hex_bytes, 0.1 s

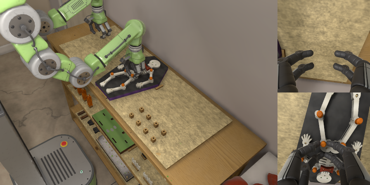R -5 827 928, 0 100 0, -73 0 68, 14, tips 18 -15 146, 18 14 147, -18 8 146, -18 -6 147. L -202 792 1207, 1 100 0, -70 0 71, 50, tips 18 33 132, 18 -33 132, -18 -33 132, -18 33 132. Base. Camera 893, 1 72 69, 100 -2 0

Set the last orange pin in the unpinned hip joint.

7FC803804800800800D868007E17FD8008107FD80080F7FD8007E480B8008008008008008009AC800800800800800800800800800800800800800800800
